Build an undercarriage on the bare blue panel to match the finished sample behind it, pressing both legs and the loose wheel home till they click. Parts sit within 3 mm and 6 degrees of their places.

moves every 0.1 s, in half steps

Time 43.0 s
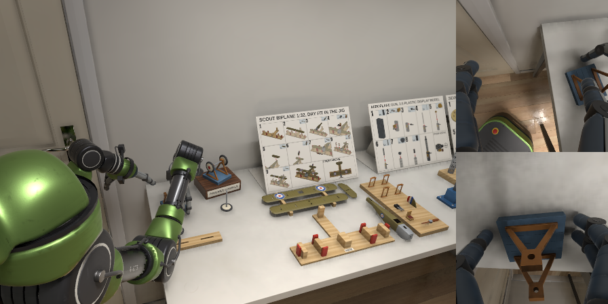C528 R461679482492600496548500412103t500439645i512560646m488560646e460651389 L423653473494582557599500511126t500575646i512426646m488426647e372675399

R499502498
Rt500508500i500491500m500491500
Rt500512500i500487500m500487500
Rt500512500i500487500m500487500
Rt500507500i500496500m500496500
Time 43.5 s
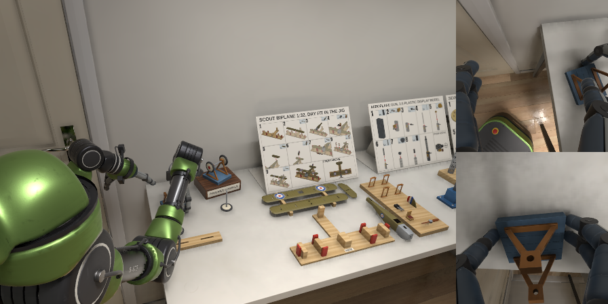C528 R461679482493600496548500412082t500450645i512549646m488549646e460651388 L423653473494582557599500511126t500575646i512426646m488426647e372675399

Rt500507500i500495500m500495500
Rt500517499i500487500m500487500
Rt500527497i500479499m500479499
Rt500527496i500477498m500478498
Rt500529495i500475497m500475497
hold
Rt500528496
Rt500527496
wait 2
R500480497
R500460497t500526497i500476498m500476498
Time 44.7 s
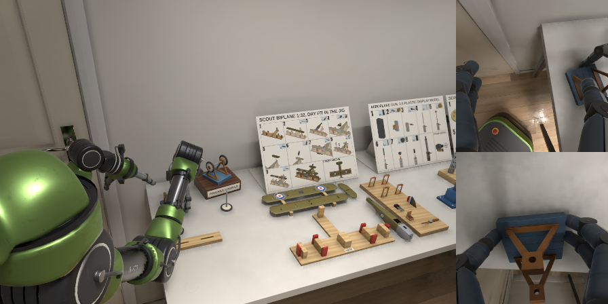C528 R461678482493600496548500412078t500453645i512548646m488548646e460651388 L423653473494582557599500511126t500575646i512426646m488426647e372675399

R499434498
R499416498
R499406498
R502400499
R504394499504496499500
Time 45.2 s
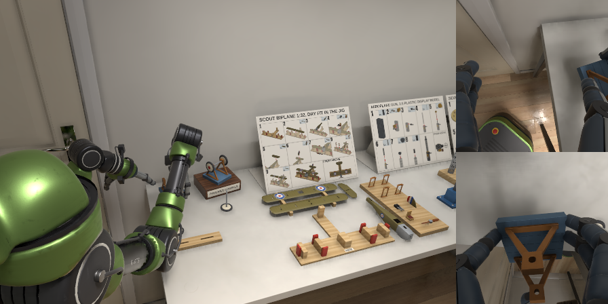C528 R461662482493600496548500412078t500453645i512547646m488547646e460647392 L423653473494582557599500511126t500575646i512426646m488426647e372675399

R509390498510492497500
R517390496524484491500
R526398497535476486500 L502500496498500501500t500496500i500505500m500504500
R536424496549468480500 L514502488493502501500t500488500i500512500m500512500
R544452497556462477500 L530508480486502499500i500512500
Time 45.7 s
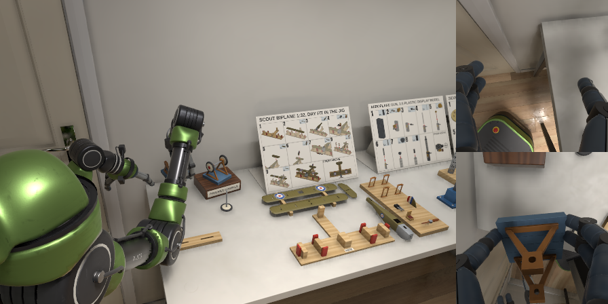C528 R466644483500599516560513421078t500453645i512547646m488547646e462644395 L424654472494583556599501510117t500568646i512434647m488434647e373675399

R547478497560458476500 L557514465475504498500t500489499i500511499m500510499
R551490499563458473500 L582522452466504497500t500490499i500511499m500510499
R551498499563456473500 L608530439455506496500t500489500i500512500m500511500
R553500498566456473500 L624536427448506497500t500488500i500513500m500512500
R553502498566456473500 L635540421442506496500t500488499i500513496m500512499
